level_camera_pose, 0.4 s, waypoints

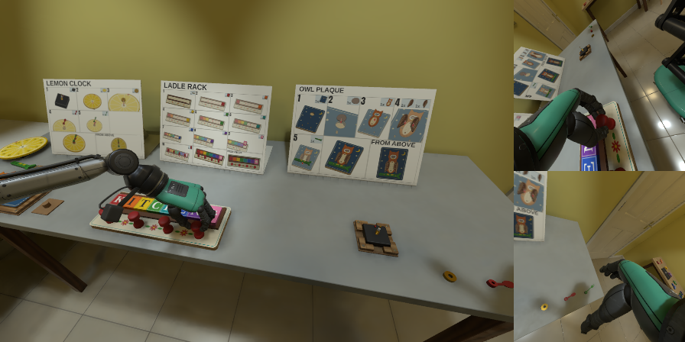R 474 223 182, 0 100 -1, 84 1 54, 96, tips 15 -12 123, 21 106 124, 4 106 125, -13 107 122, -28 104 102. L -165 434 321, 0 100 5, -100 0 -2, 18, tips 15 -30 124, 23 -64 125, 5 -63 124, -10 -42 56, -22 -42 51. Base. Head 11 32. Camera 493, -2 63 77, 100 3 0
R619556296500600499584501554096t500500500i500500500m500500500r500500500l500500500 L459609330500600505400500498018t500500500i500500500m500500500r500500500l500500500 B500500500 E500500

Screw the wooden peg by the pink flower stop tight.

L460609329501600504434497575004t501482494i499509497m500507497r499500500
